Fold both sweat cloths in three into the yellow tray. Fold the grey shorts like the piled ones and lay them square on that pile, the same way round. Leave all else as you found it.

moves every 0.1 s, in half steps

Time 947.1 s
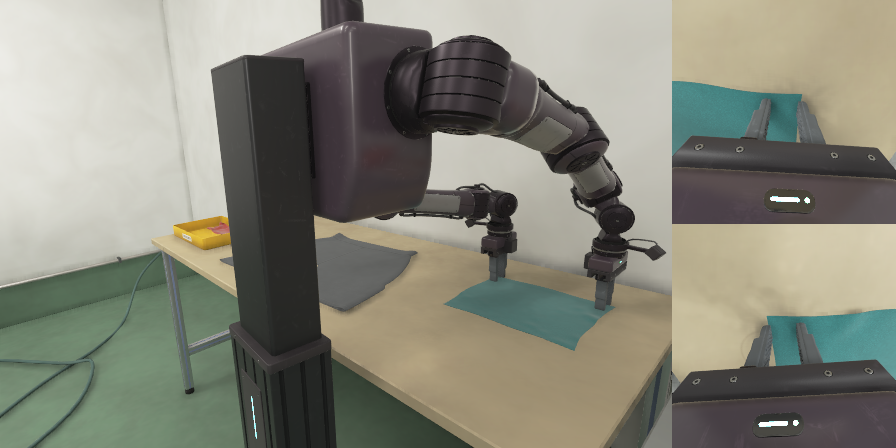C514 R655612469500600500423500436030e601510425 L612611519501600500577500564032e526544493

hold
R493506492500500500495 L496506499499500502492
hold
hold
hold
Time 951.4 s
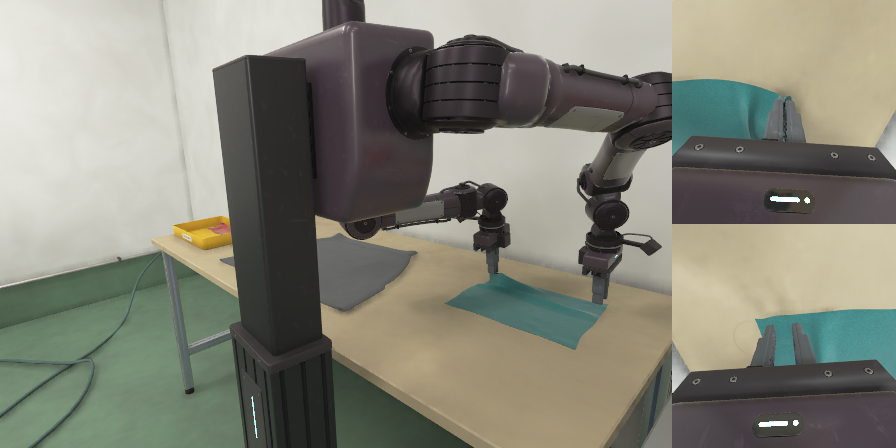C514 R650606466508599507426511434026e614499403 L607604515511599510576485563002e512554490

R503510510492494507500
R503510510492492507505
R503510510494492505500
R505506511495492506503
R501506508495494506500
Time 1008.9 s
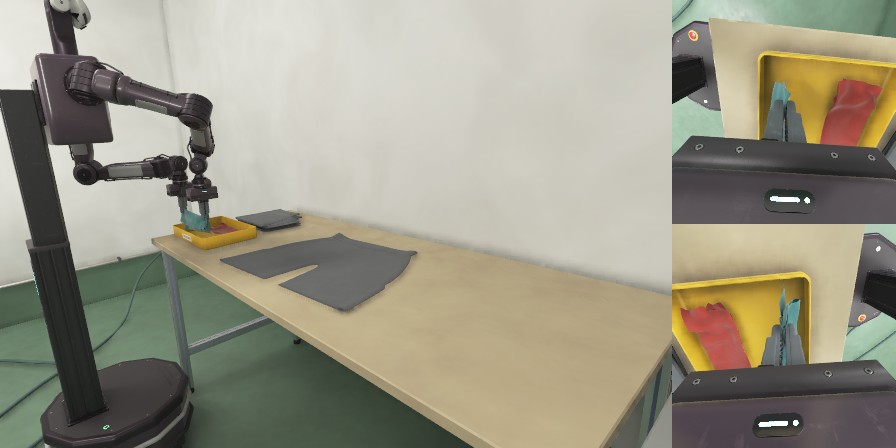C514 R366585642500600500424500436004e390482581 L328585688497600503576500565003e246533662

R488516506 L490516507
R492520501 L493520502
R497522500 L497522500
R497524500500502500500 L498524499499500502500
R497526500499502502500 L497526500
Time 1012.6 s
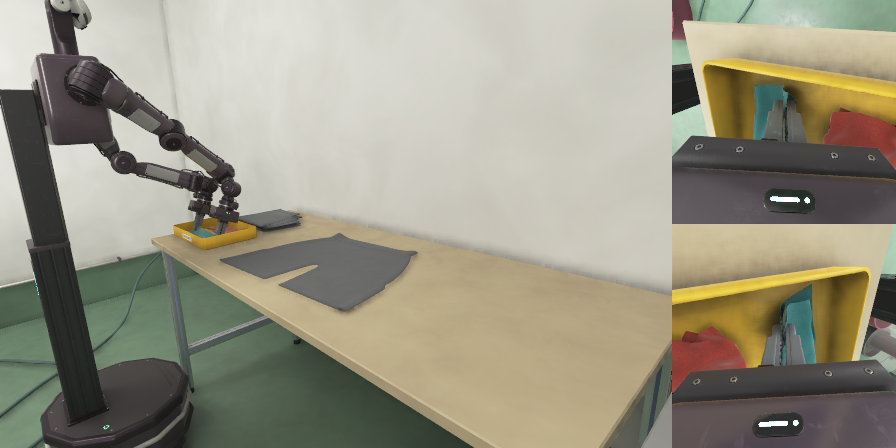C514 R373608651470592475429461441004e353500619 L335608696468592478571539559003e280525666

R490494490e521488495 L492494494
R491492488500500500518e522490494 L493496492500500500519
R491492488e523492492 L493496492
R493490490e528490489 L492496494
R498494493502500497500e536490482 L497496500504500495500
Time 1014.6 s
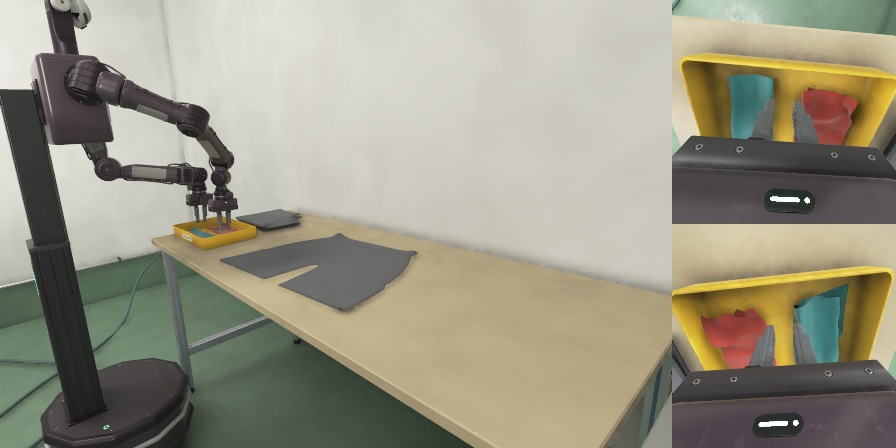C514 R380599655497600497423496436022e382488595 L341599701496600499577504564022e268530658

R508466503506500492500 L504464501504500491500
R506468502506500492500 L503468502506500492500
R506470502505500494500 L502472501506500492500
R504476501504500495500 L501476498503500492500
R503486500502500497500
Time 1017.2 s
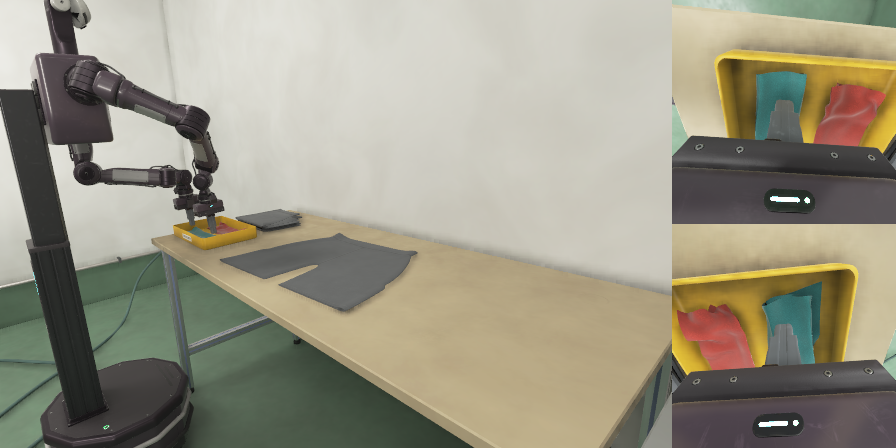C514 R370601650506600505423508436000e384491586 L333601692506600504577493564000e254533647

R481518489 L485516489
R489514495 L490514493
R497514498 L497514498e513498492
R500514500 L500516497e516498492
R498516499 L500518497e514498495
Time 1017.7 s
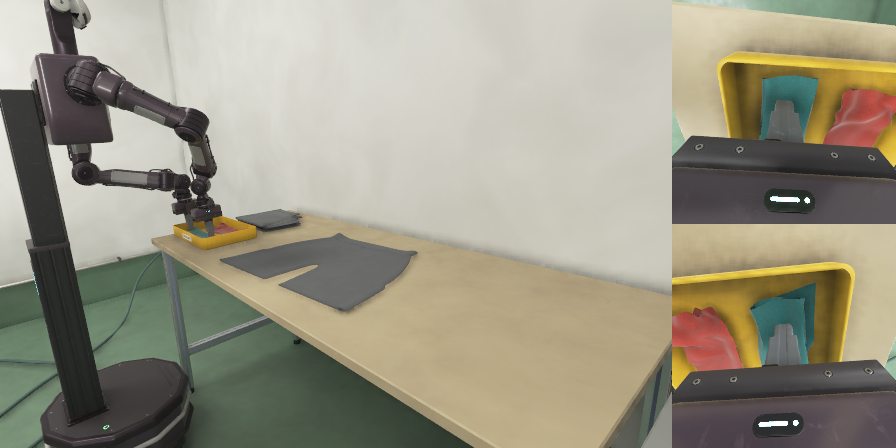C514 R368606648506600505424508436000e383493587 L332606691506600505577492564000e254532644

R498518499 L497518500e511498495
R498518499 L498518499
R498516499 L500516500
R498512499 L497512500
R498506499 L497506500
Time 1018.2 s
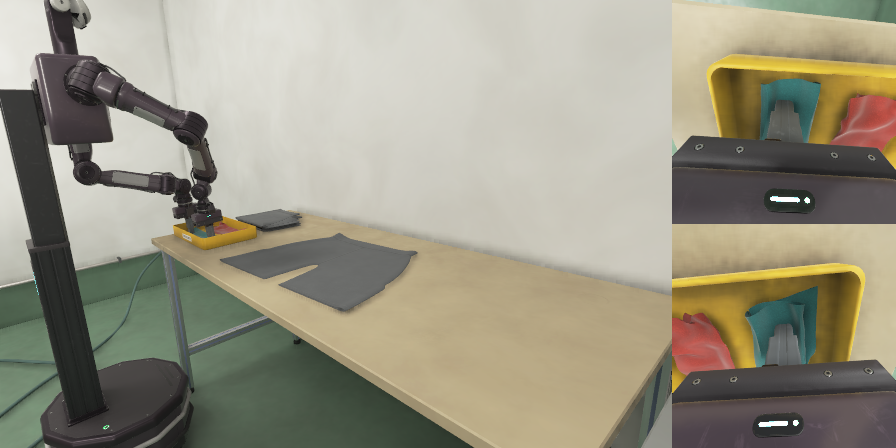C514 R368610648506600505424508436000e382495588 L332610691506600505577492564000e256532643

R498502499501500498510 L498502499501500498510
R498500499500500500509 L498502499500500500509
R498500499500500500500
hold
hold
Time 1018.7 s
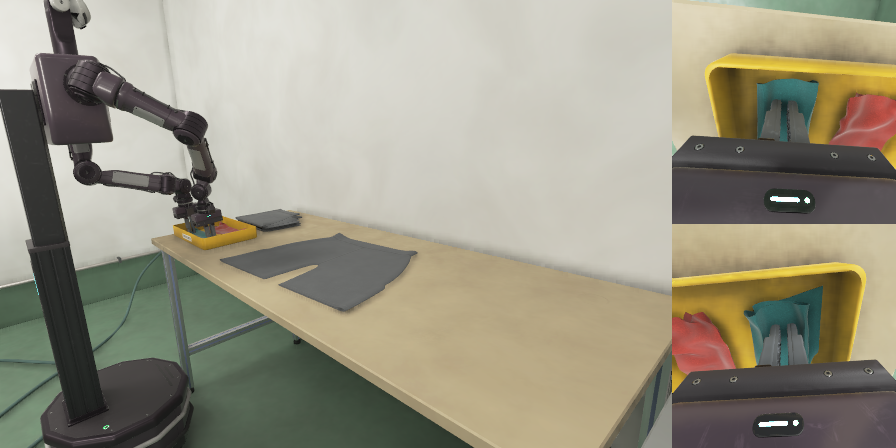C514 R368610648506600505424508436008e382495588 L332610691506600505577492564008e256532643

R498502496500500500497
hold
R498500499500500500509
hold
hold
hold
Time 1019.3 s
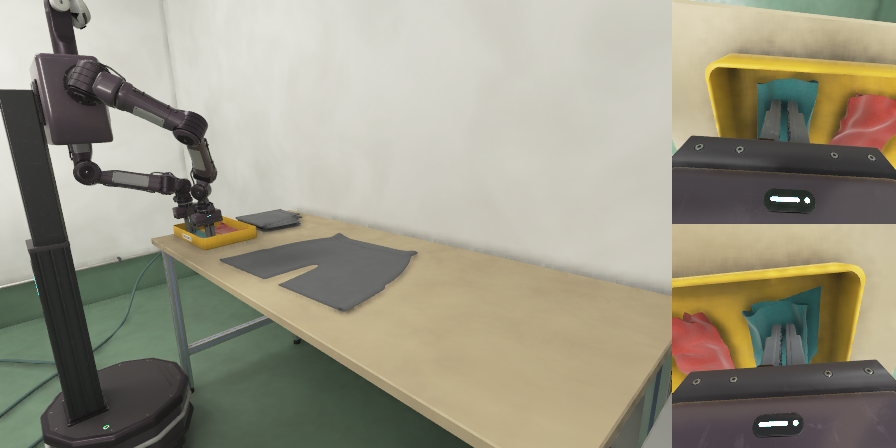C514 R368610648506600505424508436008e382495588 L332610691506600505577492564008e256532643

hold
R500502497500500500497
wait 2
R498502499500500500509
R498502499500500500490
R498500499500500500509
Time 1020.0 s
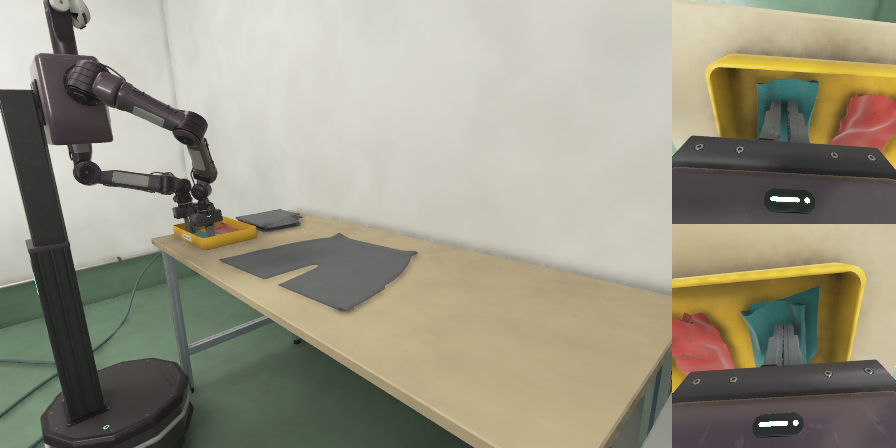C514 R368610648506600505424508436000e382495588 L332610691506600505577492564008e256532643

hold
hold
hold
hold
R500502497500500497497
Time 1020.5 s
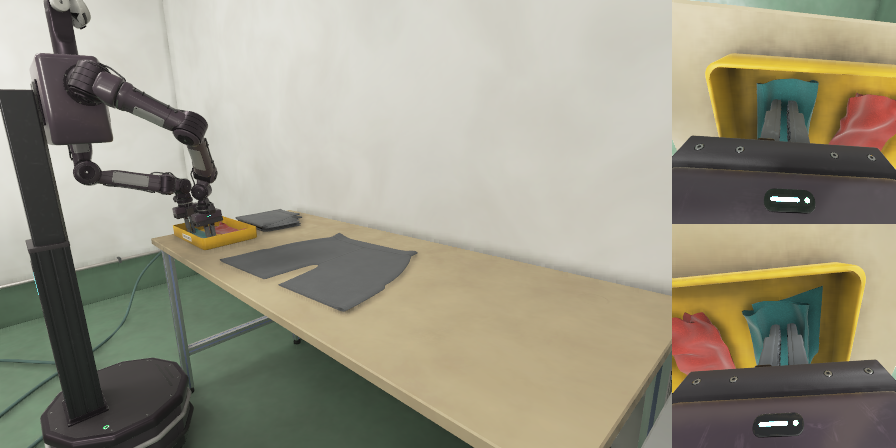C514 R368610648506600505424508436008e382495588 L332610691506600505577492564008e256532643

hold
R498502496500500500500
R498502499500500500509
hold
hold
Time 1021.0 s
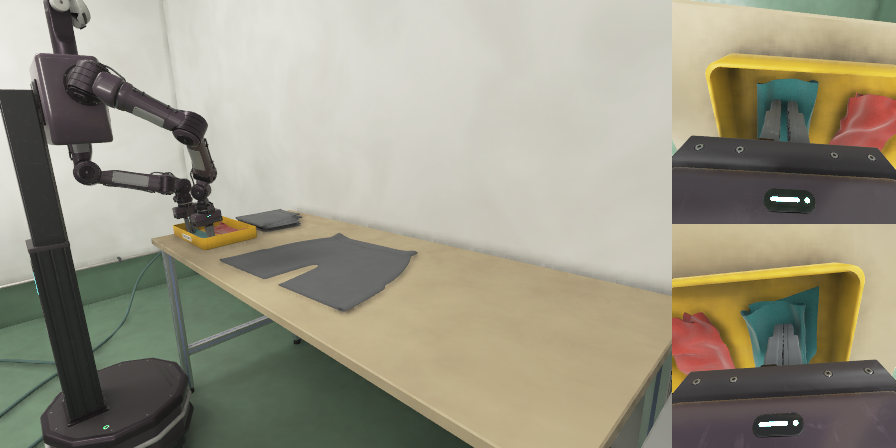C514 R368610648506600505424508436000e382495588 L332610691506600505577492564008e256532643

hold
hold
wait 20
R500502497500500500507 L497502498502500501506
R500502500 L499502502503500500500
R503500502501500498514 L502502504502500497514
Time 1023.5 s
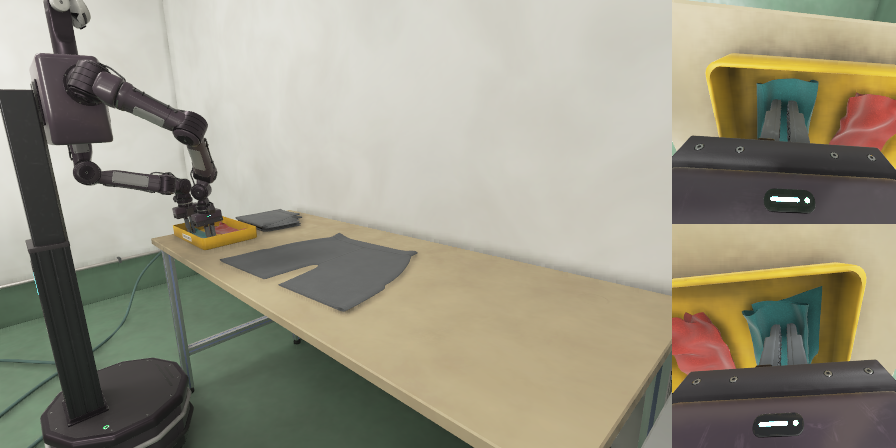C514 R368610649506600505424508436007e382495588 L332610691506600506577491563008e256532643

R505500504502500497500 L502502504
R506500505502500497521 L503502502500500500512
R505500504 L502502504
R505502504500500500509 L502502504500498500508
R505502504499500502500 L504502505
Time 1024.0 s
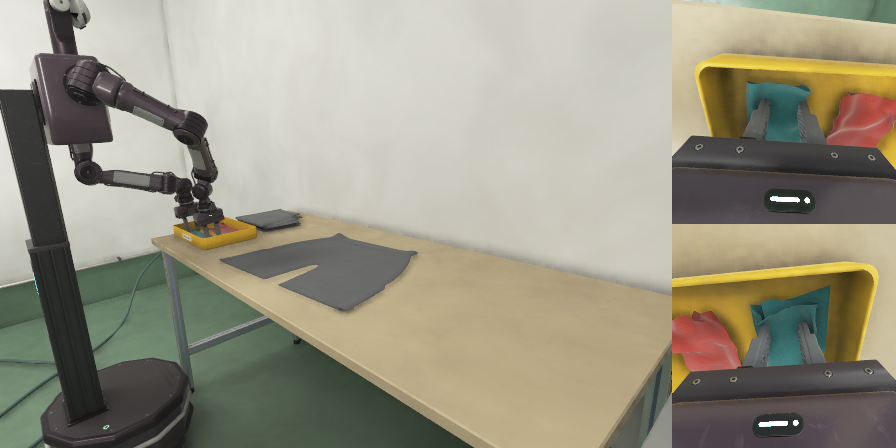C514 R370610650508599507424510436034e382495588 L334610692508600506577490563034e257532644

R505502504499500502507 L503502502499500502507
R506502505499500502500 L504502505498500503500
R505502504498500503507 L504502505498500503507
R506502505 L504502505
R504502505498500499505 L504502505499500502505
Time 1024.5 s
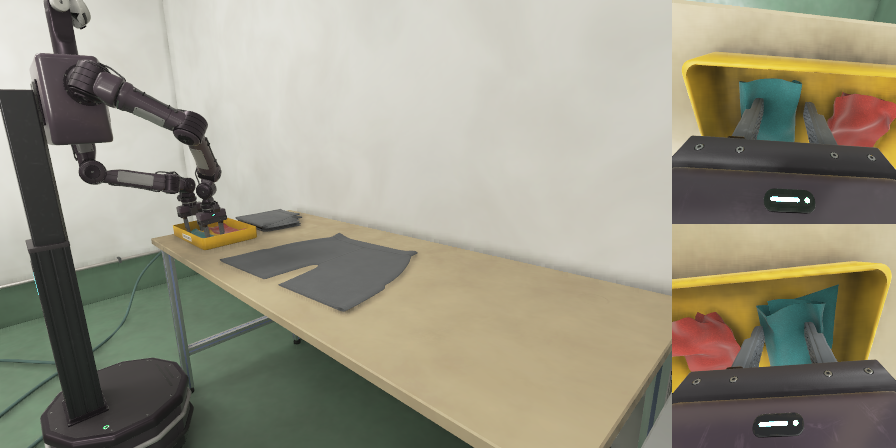C514 R371610651505600505423506436049e381495590 L335610694505600504577493564049e260532646

R505500506498500499500 L504502505
R505502504499500502500 L502502504499500502500
R505502504 L502502504
R505500504 L505502504
hold
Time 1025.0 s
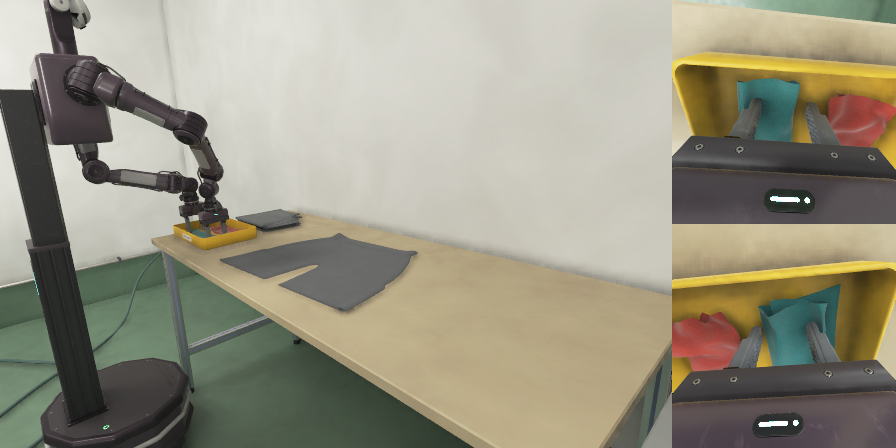C514 R373610652504600503423505436054e380495591 L337610695504600503577495564054e262532648

R499498502 L498500499
R497490500 L497490500
R500480500 L497480500
R500474500 L498474499
R498472499500500500497 L498474499500500500497
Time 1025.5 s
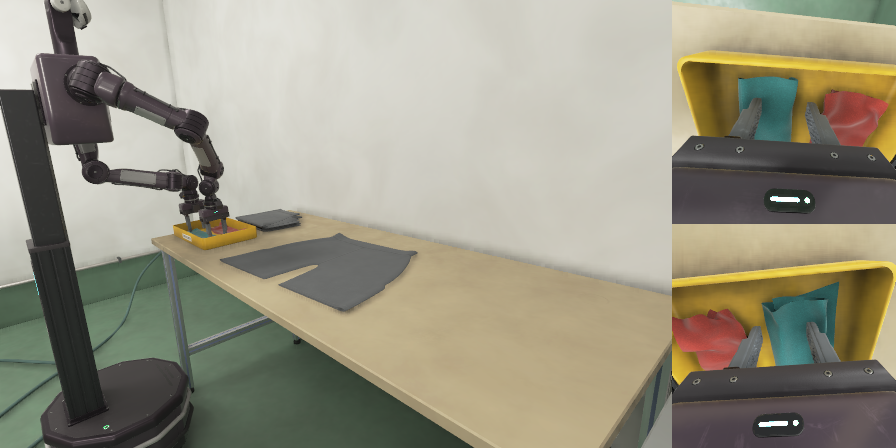C514 R373607653504600504423505436054e382493590 L337606695504600503577495564054e261532649

R502476501 L500476500
R508478506 L503478502500500500493
R514476508 L507476508
R517472507500500500492 L507474508500500500496
R517472507e507478510 L505472506
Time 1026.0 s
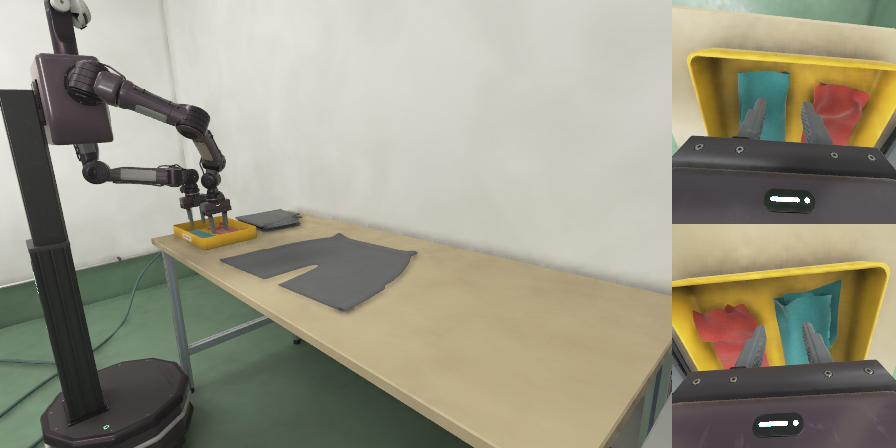C514 R376600654504600504423505436043e384490590 L339600697504600504577495564043e260532651

R516472509500500500497e506480512 L506470505500500500497
R514474508 L505474506
R511478505 L504480505
R506488502 L502488501
R502496501
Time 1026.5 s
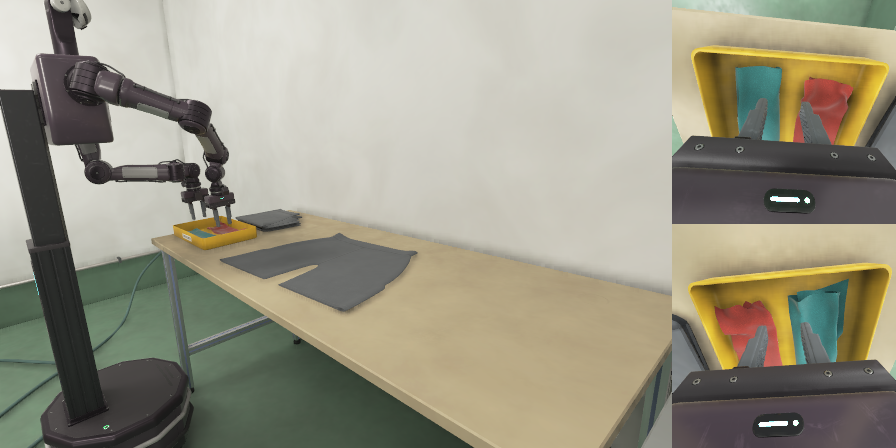C514 R380594656504600504423505436040e385486591 L340594698504600504577495564040e260532655

hold
hold
R502502501500500500497 L504502505
R508506506499500502493 L512506511499500502500
R513508509 L518508516
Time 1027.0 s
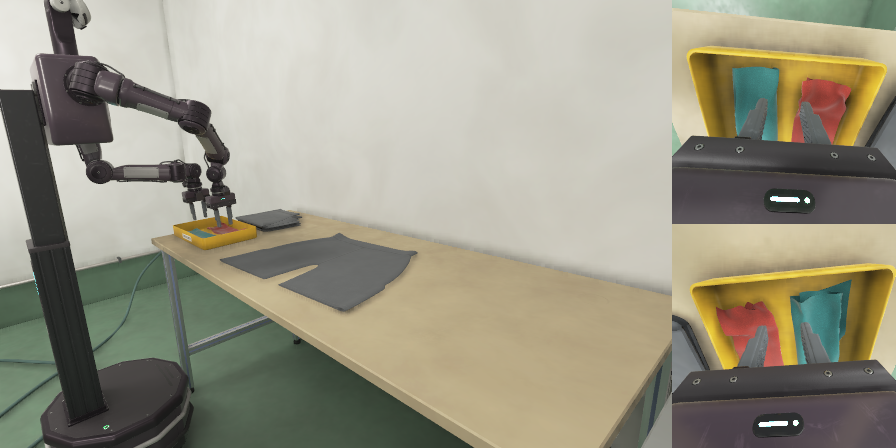C514 R381595657503600503423505436035e385487592 L342595699503600503577495564040e263532655

R515510511499500502492 L519512519499500502500
R515512511499500502500 L519512521499500502500
R516512512497500500495 L519512521497500500500
R516512512497500500500 L521512523497500500500
R516512512499500502496 L522512521499500502500
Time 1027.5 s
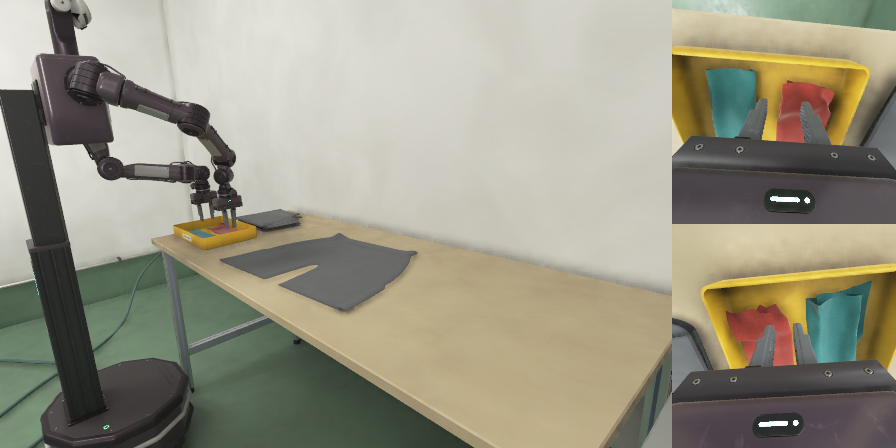C514 R386598660502600501423502436022e381488597 L347598704502600501577498564040e272529658

R516512512499500502500 L520510520
R515512511499500502496 L517508520499500502500
R511508508 L515508516
R508506506 L512508514
R503508502500500500500 L505510506
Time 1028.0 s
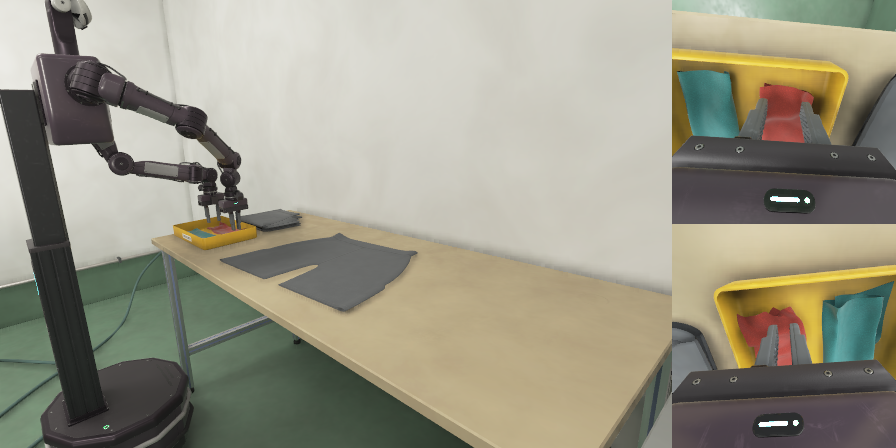C514 R390602663500600500423500436014e377490603 L353602710500600500577500564040e280526663

R501512498 L500512500
R498516499 L498516499
R497520498 L498518499e506494512
R497520498 L497520498
R497518498 L496520499
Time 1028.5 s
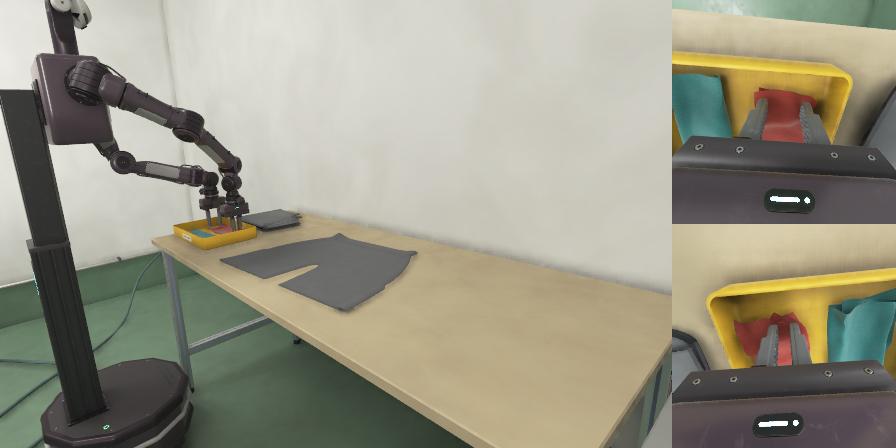C514 R391607664500600500423500436014e373493606 L353607710500600500577500564040e281525664

R497518498 L498518499
R498514499 L498514499
R500506497
R498500496500500500504 L497502498
R499502494500502500500
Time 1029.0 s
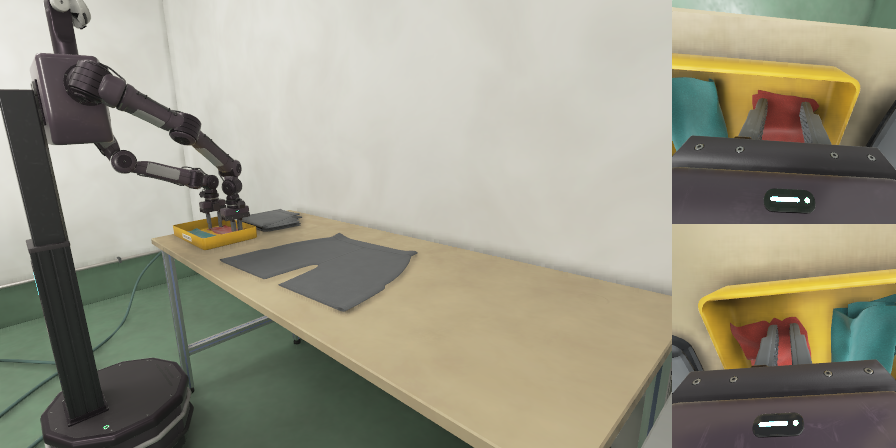C514 R391610664500600500423500436014e370495608 L353610711501600500577499564040e282524664

R500502493500504500508 L497502500
R503500490500506500500
R503500490500506500512 L494502501
R504502491500506500500 L493502502
R503500492498506499505
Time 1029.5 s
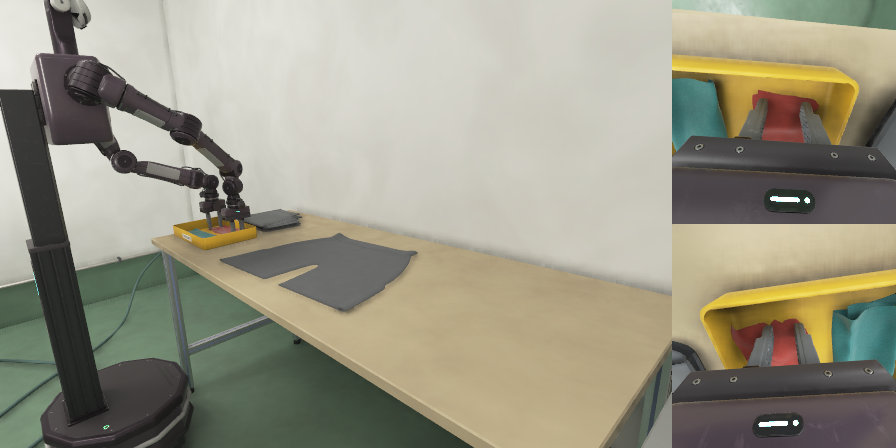C514 R392610663500600501420500439026e371495607 L353610711501600500577499564040e282524664

R503500490498506499500 L493502502
R502500491500506500504 L493502502
R503500490500506500500 L493502502
R503500490500504500504 L492502501
R503500490498504499500
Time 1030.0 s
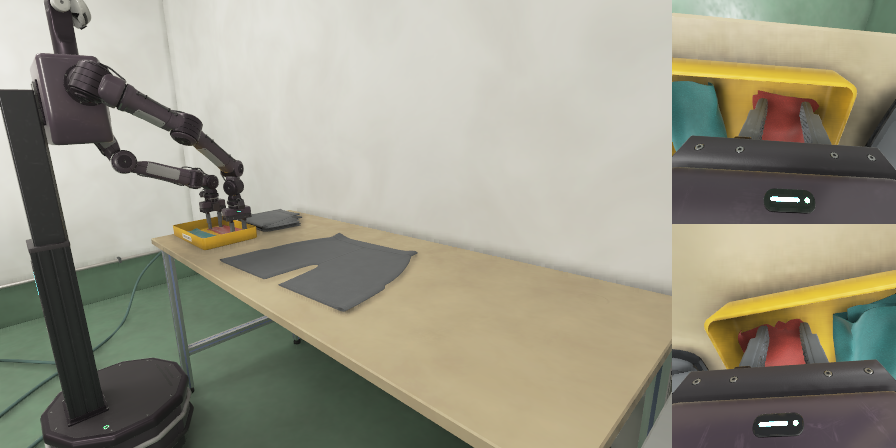C514 R393610662500600501417500444038e372496606 L353610712501600500577499564040e281524664

R502500491498506499500
L494502501
hold
R499492494500500500500 L494496501
R499486494 L494488501
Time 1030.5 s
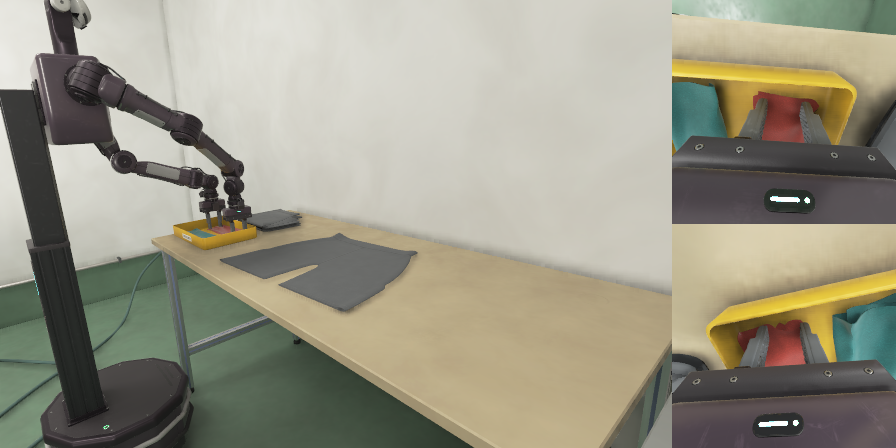C514 R393610661500600500416500446038e372495605 L352610712501600500577499564040e281525664

R500478497 L496480499
R497474498 L497476498
R497476498 L497476498
R498480496500500500507 L497478498500500500506
R494480498500496500500 L497480498
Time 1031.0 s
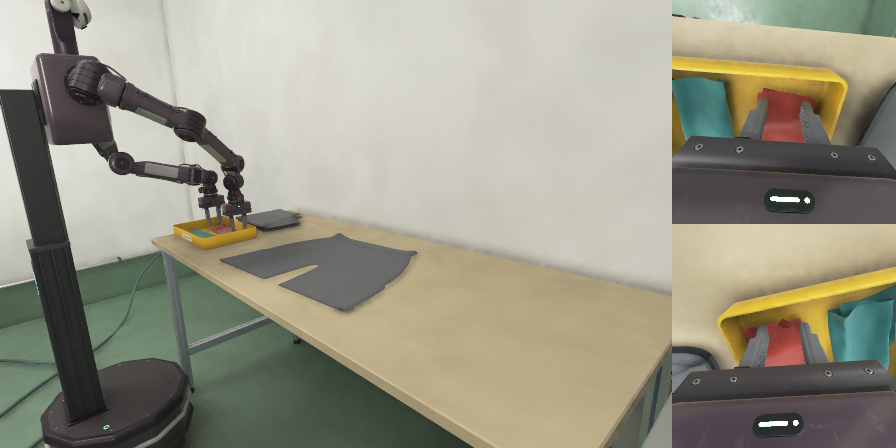C514 R394605661500600500416500446038e376492602 L352604712501600500577499564040e279526664

R494478501501494498516 L498480496501500498515
R494472501502492497500 L498474493
R493468500502492497526 L496470492502500497524
R490468500502492497500 L498468493
R490470503502492497506 L497470490502500497507
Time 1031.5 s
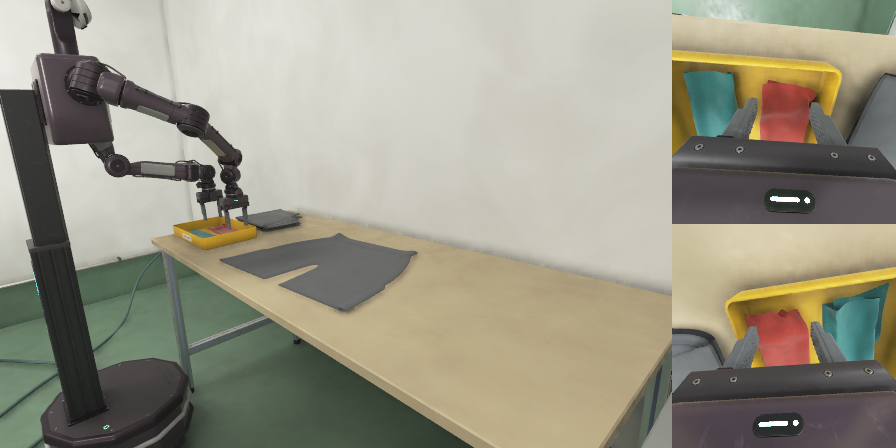C514 R392598662503600502420503440064e381488598 L352598710503600501577497564064e275528662

R493472502501492498500 L499472494
R494478501501492498500 L496480495503500500500
R497486500 L498488499
hold
L500496497
